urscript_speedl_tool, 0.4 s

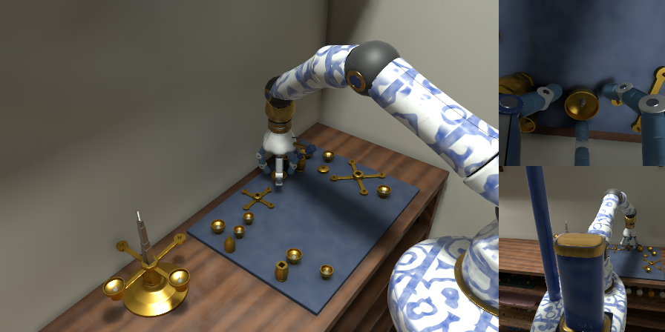R 60 763 981, 0 100 1, -89 1 -45, 56, tips 0 -35 147, 31 18 147, -31 18 146. Base. Camera 802, -2 60 80, 100 3 0

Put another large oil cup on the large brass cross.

speedl(in_tool([0.000, 0.000, 0.000, 0.00, 0.00, 0.00]), a=5)
rq_move(184)
set_thumb([0.000, 0.021, 0.000])
set_index([-0.016, -0.010, 0.000])
set_middle([0.013, -0.008, 0.000])
set_base([0.000, 0.000, 0.000])
